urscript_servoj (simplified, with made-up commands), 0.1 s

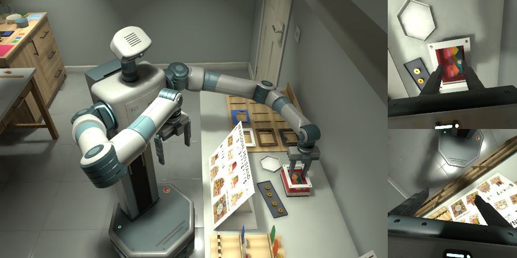R joints 113 22 -82 132 -64 88 -69, 359 -45 337, 0 0 -100, 0 100 0, 128. L joints 71 46 -70 76 76 -92 -18, 694 408 84, 0 0 -100, 70 71 0, 51. Torso joints 739. Base. Camera 1036 -586 1227, -54 52 -67, 71 71 -3
right: servoj([1.9660, 0.3869, -1.4381, 2.3048, -1.1130, 1.5310, -1.2085])
right: rq_move(0)
left: servoj([1.2362, 0.8112, -1.2242, 1.3184, 1.3203, -1.6034, -0.3140])
left: rq_move(153)
set_torso([0.739])
set_base([0.000, 0.000, 0.0000])

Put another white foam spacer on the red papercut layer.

left: servoj([1.2261, 0.8081, -1.2257, 1.3121, 1.3155, -1.5913, -0.3173])
left: rq_move(147)
set_base([0.000, 0.000, -0.0002])
